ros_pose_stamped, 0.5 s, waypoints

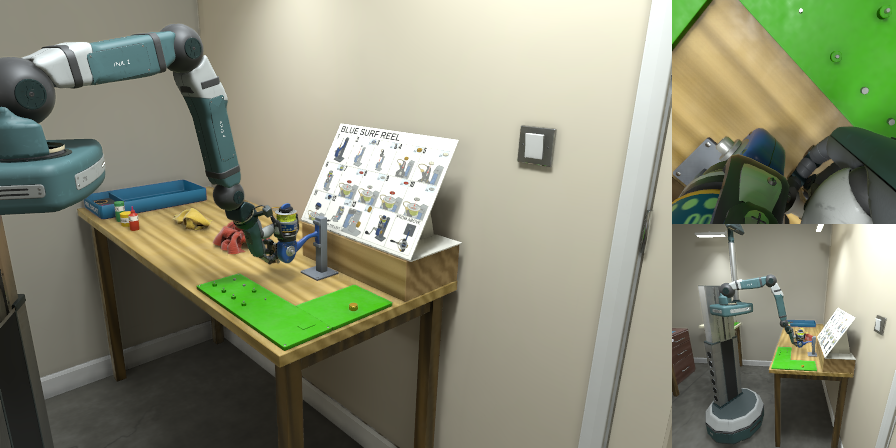R 524 383 894, 78 54 -31, -32 -8 -95, 8, tips 18 31 105, 18 63 108, 6 45 63. Base. Camera 419 -990 1391, 17 94 -30, 98 -18 0
pose: {position: {x: 0.5245, y: 0.3826, z: 0.8945}, orientation: {x: -0.692, y: 0.417, z: -0.243, w: 0.537}}
gripper: {position: 0.0077}
thumb: {thumb_x: 0.0179, thumb_y: 0.0311, thumb_z: 0.1048}
index: {index_x: 0.0183, index_y: 0.0629, index_z: 0.1082}
middle: {middle_x: 0.0064, middle_y: 0.0447, middle_z: 0.0628}
base: {forward: 0.0000, left: 0.0000, turn_left: 0.000}

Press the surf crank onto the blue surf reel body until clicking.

pose: {position: {x: 0.5226, y: 0.3822, z: 0.8953}, orientation: {x: -0.692, y: 0.416, z: -0.243, w: 0.537}}
gripper: {position: 0.0066}
thumb: {thumb_x: 0.0179, thumb_y: 0.0310, thumb_z: 0.1059}
index: {index_x: 0.0182, index_y: 0.0602, index_z: 0.1073}
middle: {middle_x: 0.0064, middle_y: 0.0447, middle_z: 0.0627}
